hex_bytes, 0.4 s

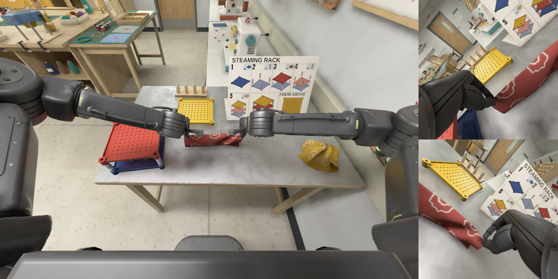R 134 466 390, 0 100 5, 0 -5 100, 0, tips 12 34 103, 14 45 104, 6 38 53, -8 36 47, -18 35 43. L -92 466 390, 0 100 5, 0 5 -100, 0, tips 12 -34 105, 14 -45 106, 6 -37 53, -8 -36 47, -18 -35 42. Base. Head 0 52. Camera 565, 0 79 61, 100 0 0

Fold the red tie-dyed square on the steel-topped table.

8006E68D17AF802802FFF8008008008008008008008008008008008008008008007F59148CE84F7FD803FFF800800800800800800800800800800800800800800800800800800800800
